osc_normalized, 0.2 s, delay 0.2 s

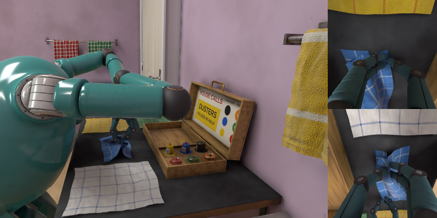R 323 -90 70, 0 0 -100, -98 20 0, 0, tips 0 4 144, 12 23 146, -12 19 145. L 355 92 17, -4 1 -100, 97 -22 -4, 3, tips 0 21 144, 12 1 145, -12 0 145. Base. Camera 80 -899 413, 44 86 -25, 89 -45 2

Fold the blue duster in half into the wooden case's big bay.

[0.000, 0.000, 0.000, 0.000, 0.000, 0.000, 1.00, 0.000, 0.000, 0.000, 0.000, 0.000, 0.000, 0.000, 0.000, 0.000, -0.001, 0.003, 0.002, -0.001, -0.012, -0.001, 0.33, 0.000, 0.000, 0.000, 0.000, -0.039, -0.003, 0.000, -0.046, 0.000, 0.000, 0.000, 0.000]
